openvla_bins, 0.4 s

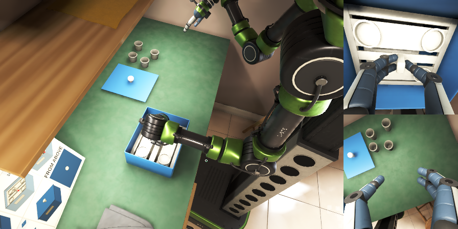R 98 -466 1162, -42 35 84, 57 -62 54, 71, tips 0 -45 146, 12 44 147, -12 43 147. L -55 103 968, -8 53 85, 31 -79 52, 11, tips 0 14 144, 12 -14 147, -12 -15 146. Base. Camera 934, 9 -57 -81

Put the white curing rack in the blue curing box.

128 128 128 128 128 128 145 128 128 128 128 128 128 128 128 128 128 128 128 128 128 128 44 128 136 130 128 118 130 128 118 130 128 128 128
